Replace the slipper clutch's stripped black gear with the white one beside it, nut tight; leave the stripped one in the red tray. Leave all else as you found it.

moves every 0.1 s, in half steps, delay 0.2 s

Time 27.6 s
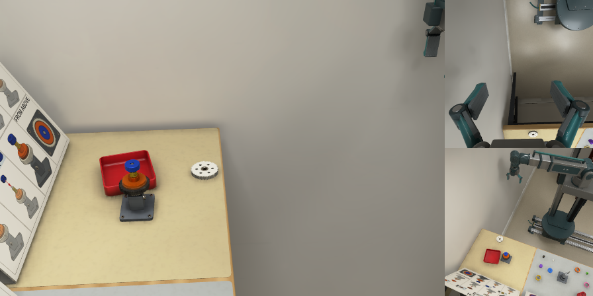C533 R607613496500600500505500400096e617560474

hold
R481500493500514500500
R453500483500534500500
R419500473500554500500
R389500464500564500500
R369500457500568500500
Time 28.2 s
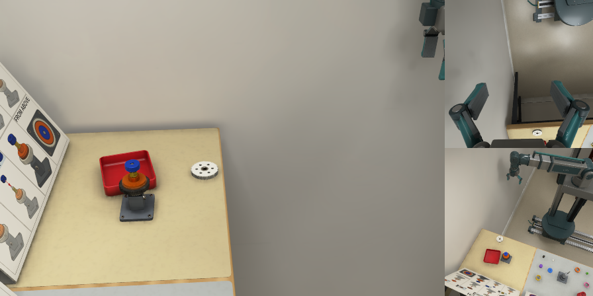C533 R603613495500600500495500400096e615560473

R360500452500570500500
R358500450500572500500
R358500450500572502500
R356500453500572502500
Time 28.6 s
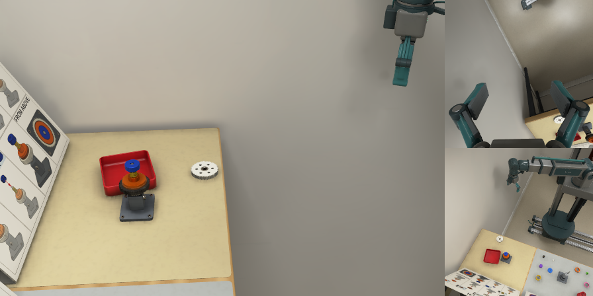C533 R584613489501600500460501408096e599560469

R356500453500570502500
R356500451498570502500
R356500451498570502500
R358500450498572502500
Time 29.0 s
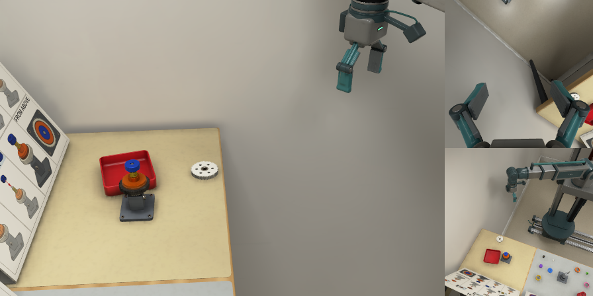C533 R561613481501600501429501430096e580560463

R356502451500572500500
R356502451500572500500
R356502451500572500500
R356502453500570502500
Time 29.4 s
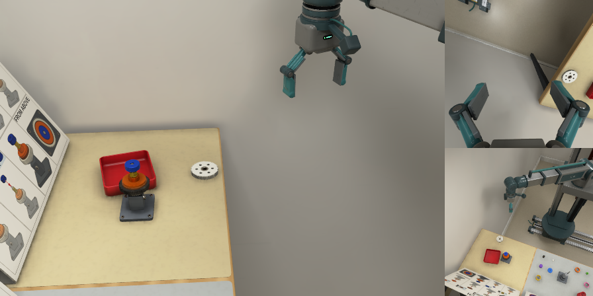C533 R539613474501600500407501462096e560560458

R358502452500570502500
R358502452500570502500
R356502451498572502500
R356502451498572502500
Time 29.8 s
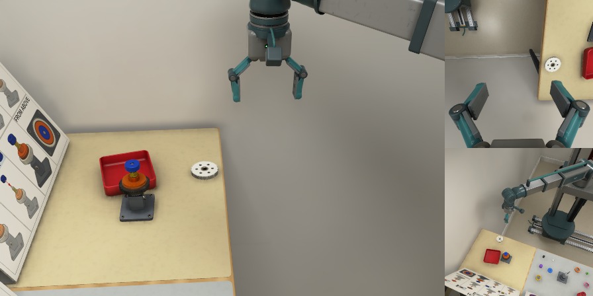C533 R517614466501600501400501499096e540560453

R356504451498572502500
R358504450500570500500
R356504451500570500500
R356504451500570500500
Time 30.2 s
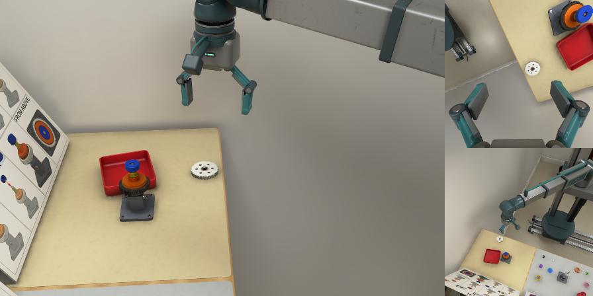C533 R495614458500600500407500537096e519560447

R356506453500572502500
R367506455500572502500
R384506460500572502500
R416504471500558500500
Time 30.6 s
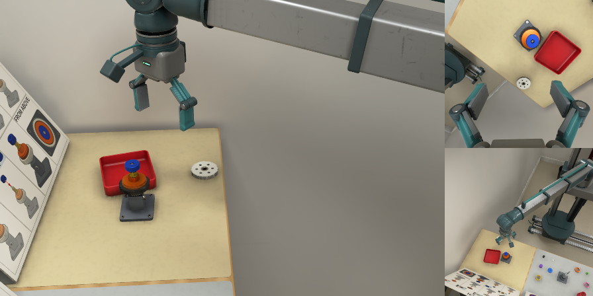C533 R472615451500600500428500569096e497560442

R451502484
R479502493
hold
hold
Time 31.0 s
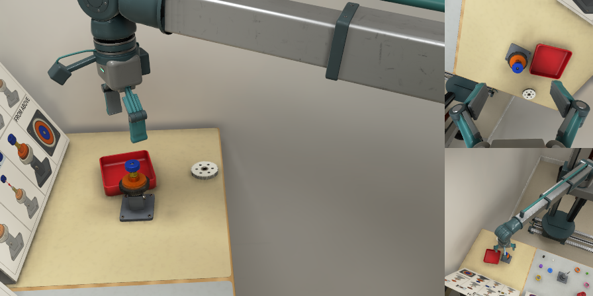C533 R459615447501600500451500587096e482561437

hold
R500502500500504502466
R502514500500516500500
R504528499500532500500
R506544497500544500500
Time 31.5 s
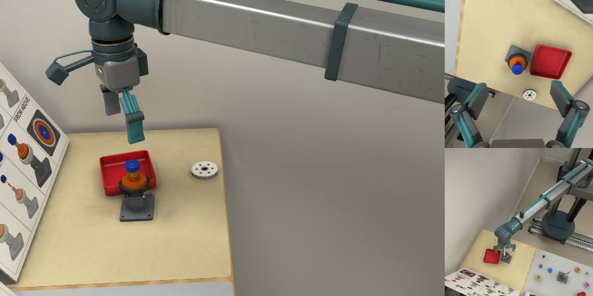C533 R459616446500600500452500588096e482561437

R506552497500550500500
R506556497500554500500
R504556497500554500500
R504554499500554500500
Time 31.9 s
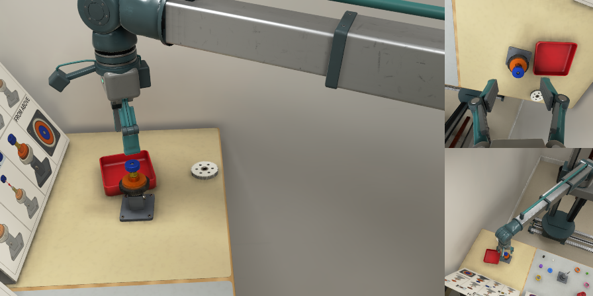C533 R459621446500600500470500595062e482566437

R502546500500550500500
R502532500500536500500
R500518500500522500500
hold
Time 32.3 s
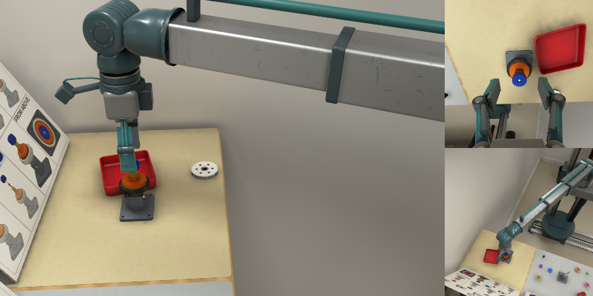C533 R460629446500600500498500600062e483573437

hold
hold
hold
R500502500500500500460
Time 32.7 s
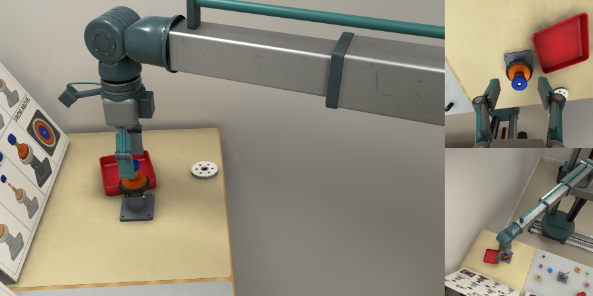C533 R460632446500600500508500600062e483575437

R500504502500500500460
R500504502500500500460
R500502502500500500460
R500500500500500500460
R500500500500492500466
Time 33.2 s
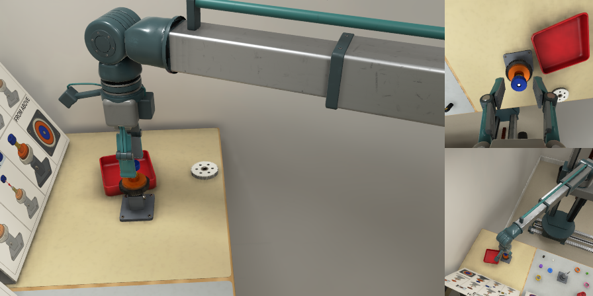C533 R460632446500600500508500600040e483576437

R500500500500452500500
R500500500500408500500
R500500500500370500500
R500500500500354500500
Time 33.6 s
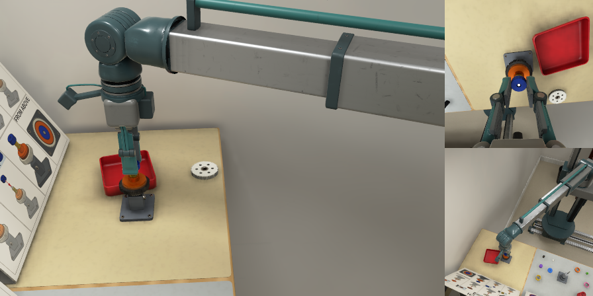C533 R460632446500600500497500600025e483576437

R500500500500346500500
R500500500500344500500
R500500500500344500500
R500500500498344500500
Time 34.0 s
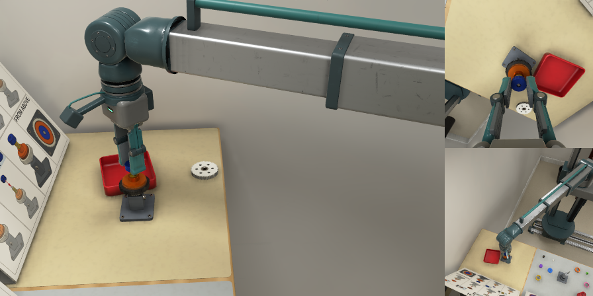C533 R460632446500600500429500570025e483576437

R500500500498344500500
R500500500498344500500
R500500500500344500500
R500500500500344500500
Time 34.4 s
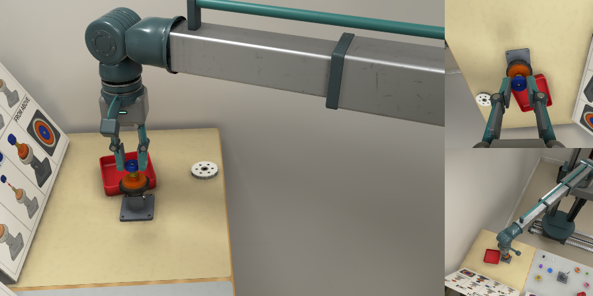C533 R460632446500600500400500494025e483576437

R500500500500344500500
R500498500500344500500
R500498500500344500500
R500498500500344500500
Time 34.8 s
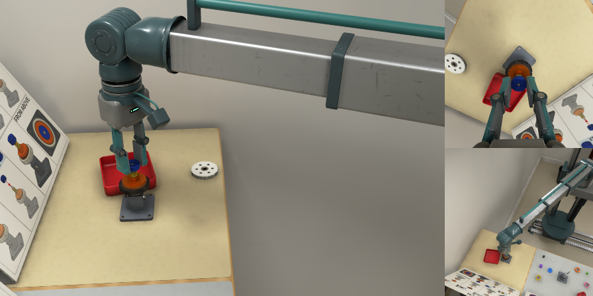C533 R460632446500600500438500422025e483576437

R500498500500344500500
R500498500500344500500
R500498500500344500500
R500498500500344500500
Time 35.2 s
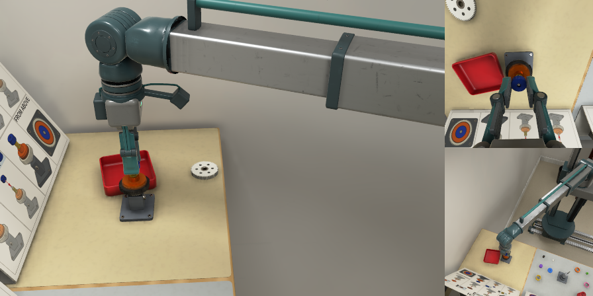C533 R460632446500600500516500401025e483576437

R500498500500344500500
R500498500500344500500
R500498500500344498500
R500498500500344498500
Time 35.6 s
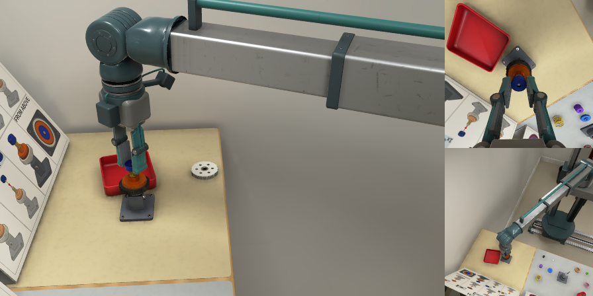C533 R460632446500600500584501446025e484576437

R500498500500344498500
R500498500500350498500
R500498500500390500500
R500498500500434500500
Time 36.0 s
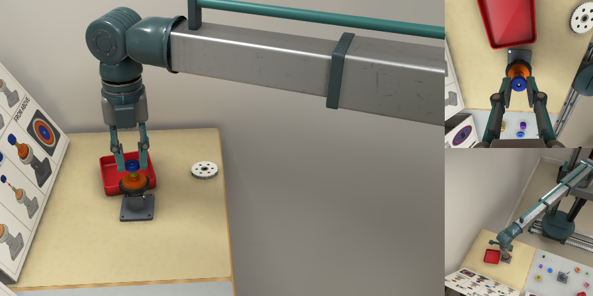C533 R460632446500600500597500526025e484576437

hold
hold
hold
hold
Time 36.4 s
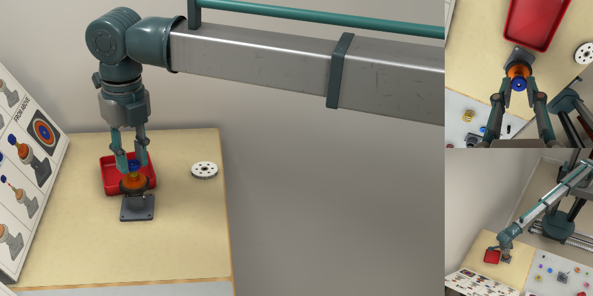C533 R460632446500600500580500560025e483575437

R500498500500500500510
R500498500500500500507
hold
hold
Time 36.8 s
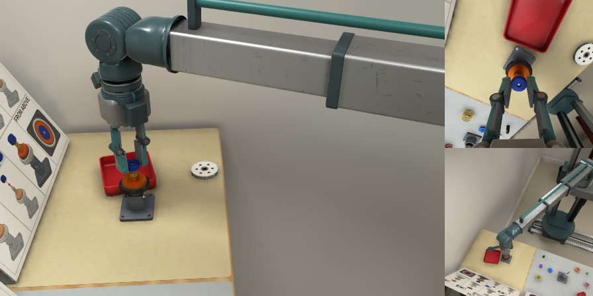C533 R460632446500600500579500561029e483575437

R500502500500508500500
R500502500500548500500
R500500500500592500500
R500500500500630500500
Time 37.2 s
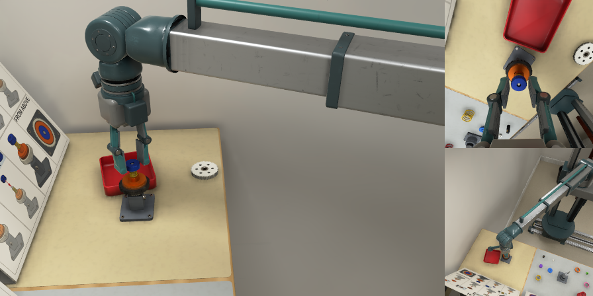C533 R460632446500600500580500559032e483575437

R500500500500646500500
R500500500500652500500
R500500500500654500500
R500500500500656500500
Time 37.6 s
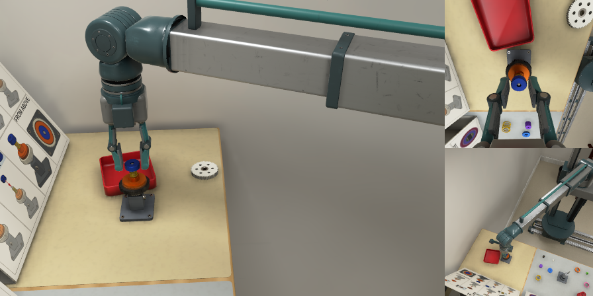C533 R460632446500600500600500498032e483575437

R500500500500656500500
R500500500500656500500
R500500500500656500500
R500500500500656500500
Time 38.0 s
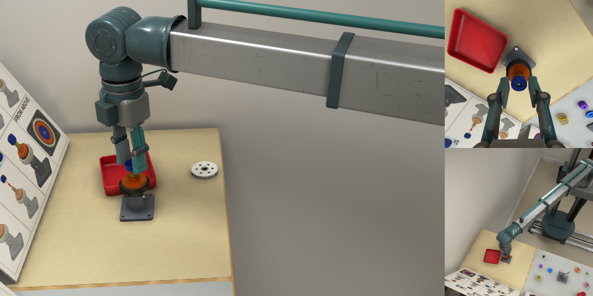C533 R460632446500600500566500425032e483575437

R500500500500656500500
R500500500500656500500
R500500500500656500500
R500500500500656500500
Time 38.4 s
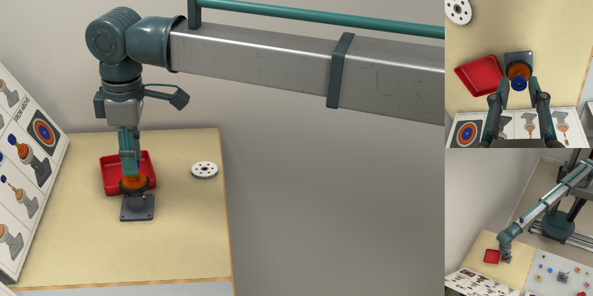C533 R460632446500600500488500401032e483575437

R500500500500656500500
R500500500500656500500
R500500500500656500500
R500500500500656500500
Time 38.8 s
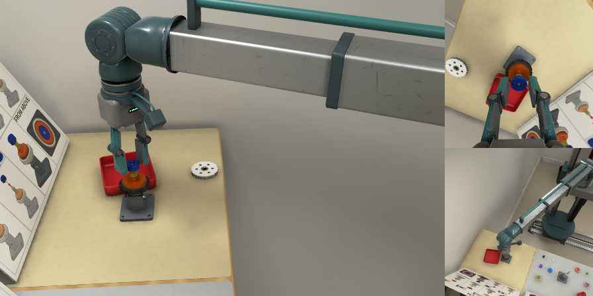C533 R460632446500600500418500442032e483575437

R500500500500656500500
R500500500500656500500
R500500500500656500500
R500500500500656500500
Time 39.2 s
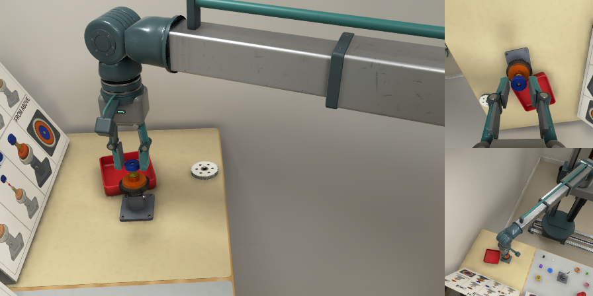C533 R460632446500600500402500522032e483575437

R500500500500656500500
R500500500500656500500
R500500500500648500500
R500500500500610500500
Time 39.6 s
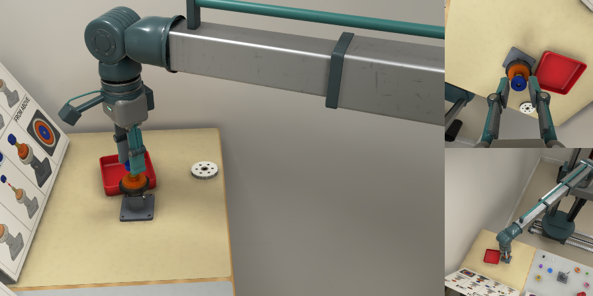C533 R460632446500600500451500587032e483575437

hold
R500500500502528500500
hold
hold
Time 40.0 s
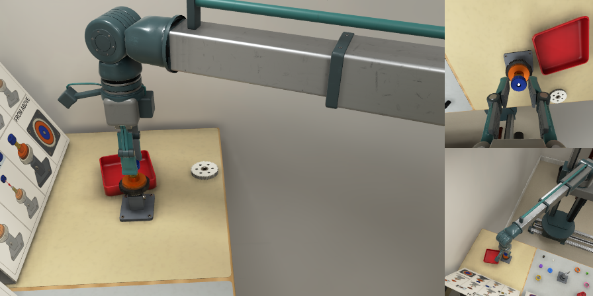C533 R460632446500600500506500600032e483575437

R500500500500500500500
R500500500500500500468
hold
hold
hold
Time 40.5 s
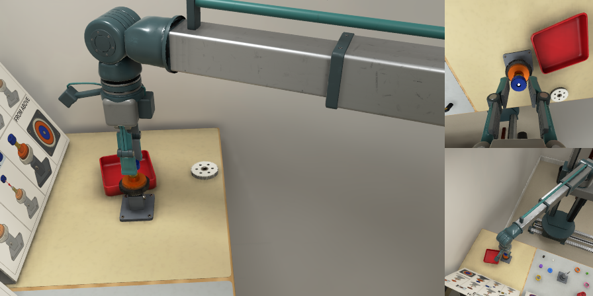C533 R460632446500600500508500600032e483575437

hold
hold
R500500500500492500500
R500500500500452500500
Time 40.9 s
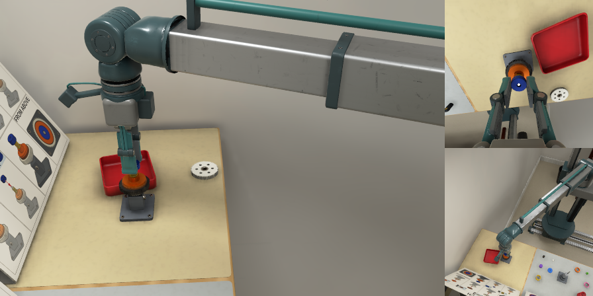C533 R460632446500600500508500600025e483575437

R500500500500408500500
R500500500500370500500
R500500500500354500500
R500500500498348500500
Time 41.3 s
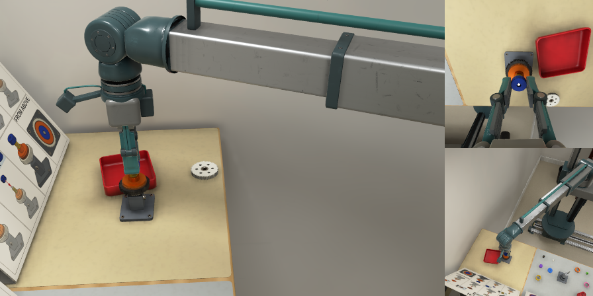C533 R460632446500600500481500598025e483575437

R500500500498346500500
R500500500498344500500
R500500500500344500500
R500500500500344500500
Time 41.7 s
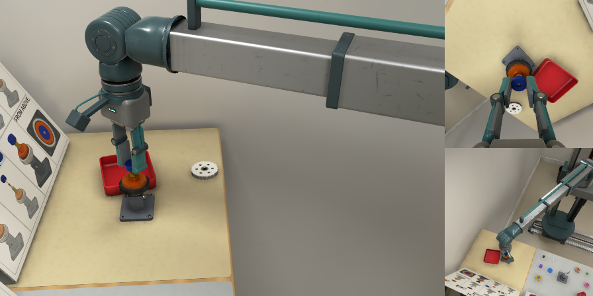C533 R460632446500600500416500554025e483575437

R500500500500344500500
R500500500500344500500
R500500500500344500500
R500500500500344500500
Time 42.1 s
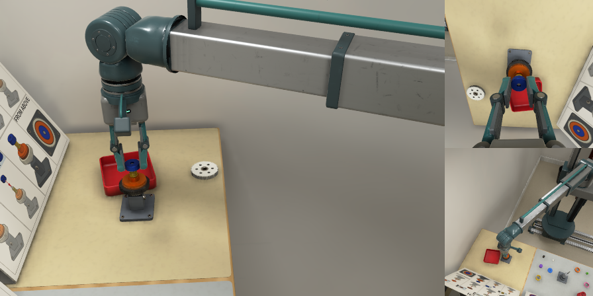C533 R460632446500600500404500473025e483575437

R500500500500344500500
R500498500500342500500
R500498500500342500500
R500498500500344500500
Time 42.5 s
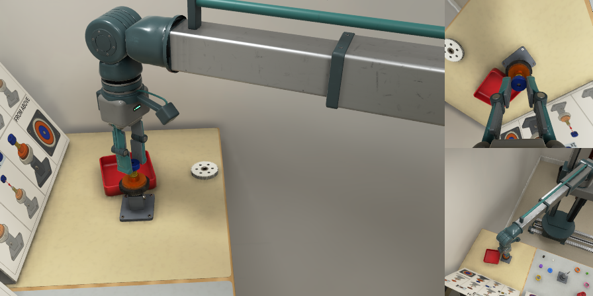C533 R460632446500600500455500411025e483575437

R500498500500344500500
R500498500500344500500
R500498500500344500500
R500498500500344500500
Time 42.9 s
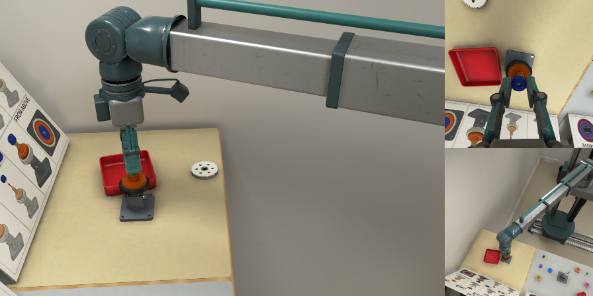C533 R460632446500600500537500407025e483575437

R500498500500344500500
R500498500500344500500
R500498500500344500500
R500498500500344500500
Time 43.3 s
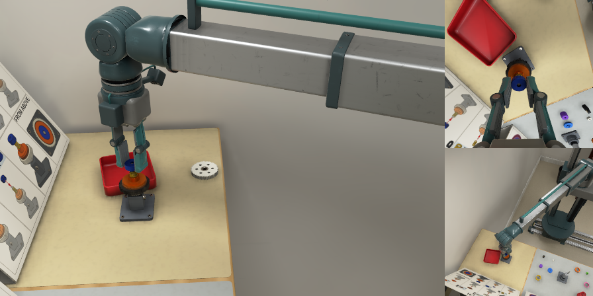C533 R460632446500600500594500465025e483575437

R500498500500352500500
R500498500500390500500
R500498500500436500500
R500498500500472500500
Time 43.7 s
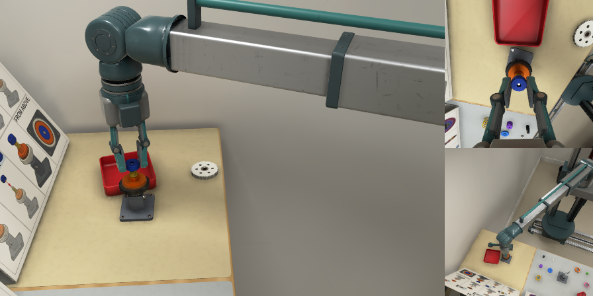C533 R460632446500600500590500544025e483575437

hold
hold
hold
R500498500500500500510
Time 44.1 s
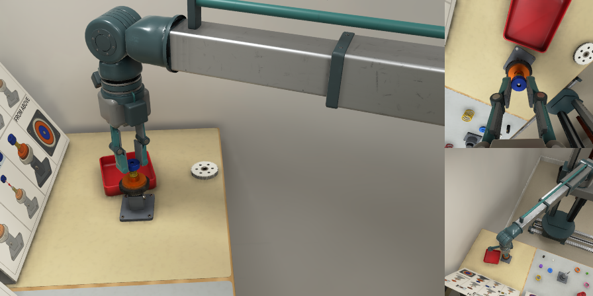C533 R460632446500600500580500561025e483575437

R500498500500500500507
hold
hold
R500502500500508500500
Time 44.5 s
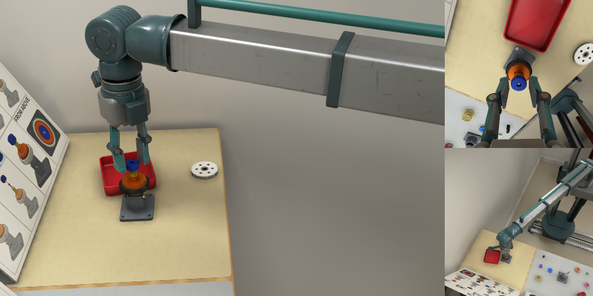C533 R460631446500600500580500561035e483575437

R500502500500546500500
R500500500500592500500
R500500500500628500500
R500500500500646500500
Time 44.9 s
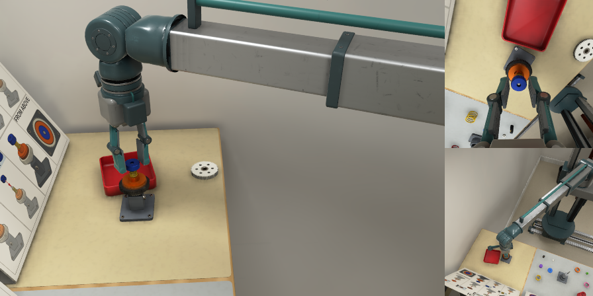C533 R460631446500600500586500552032e483575437

R500500500500654500500
R500500500500656500500
R500500500500656500500
R500500500500656500500
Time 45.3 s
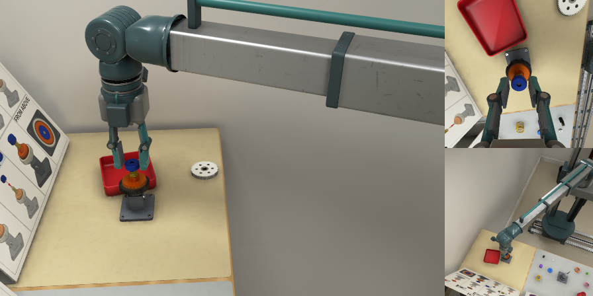C533 R460631446500600500597500478032e483575437

R500500500500656500500
R500500500500656500500
R500500500500656500500
R500500500500656500500
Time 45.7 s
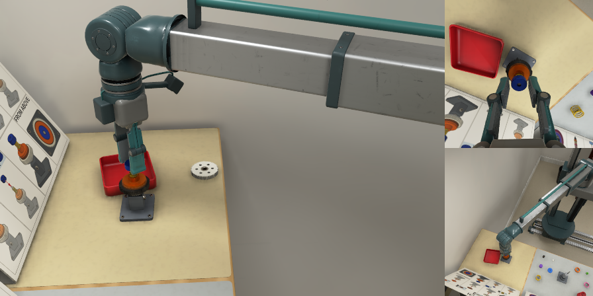C533 R460631446500600500549500413032e483575437

R500500500500656500500
R500500500500656500500
R500500500500656500500
R500500500500656500500
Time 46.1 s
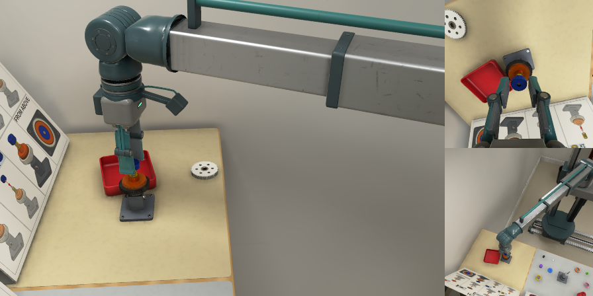C533 R460631446500600500468500405032e483575437

R500500500500656500500
R500500500500656500500
R500500500500656500500
R500500500500656500500
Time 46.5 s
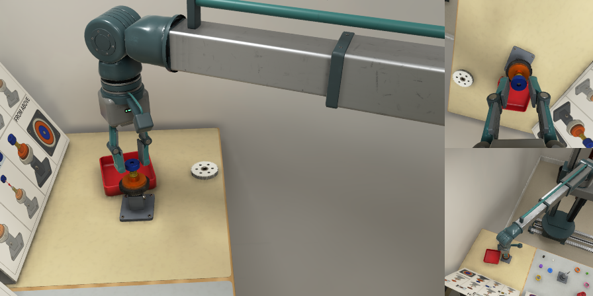C533 R460631446500600500408500461032e483575437

R500500500500656500500
R500500500500656500500
R500500500500656500500
R500500500500656500500
